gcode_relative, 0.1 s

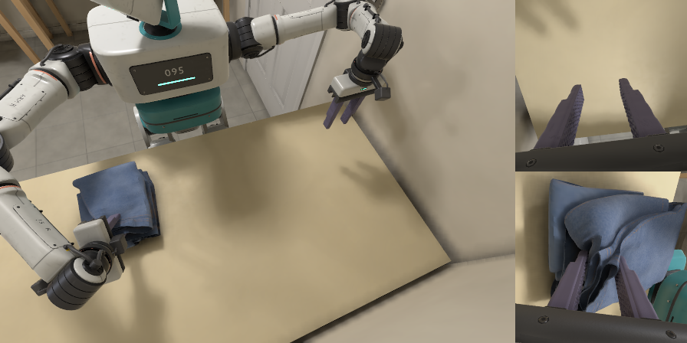R 434 -253 856, -60 0 -80, -80 2 60, 36. L 367 411 952, 0 0 -100, 0 -100 0, 50. Base. Camera 704 -29 1521, -40 24 -89, 37 93 9

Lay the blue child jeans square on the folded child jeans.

T1 G91 G1 X2.2 Y-0.5 Z1.0 A0.0 B-0.9 C0.0 S36.4
